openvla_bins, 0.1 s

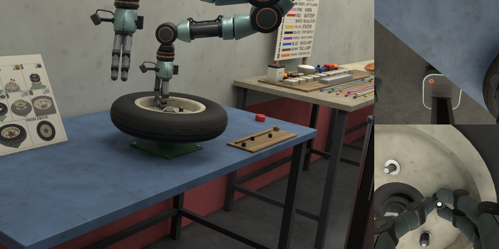R -85 -70 1666, -9 96 27, -27 -29 92, 1, tips 0 -10 145, 12 8 146, -12 8 146. L -157 -136 1221, -9 96 27, -1 -27 96, 126, tips 0 75 145, 12 -74 147, -12 -74 147. Base. Camera 528, 9 -96 -27

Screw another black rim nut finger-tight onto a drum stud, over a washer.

127 128 128 124 169 139 0 128 128 128 128 128 128 128 128 128 128 128 128 128 128 128 255 128 128 128 128 128 128 128 128 128 128 128 128
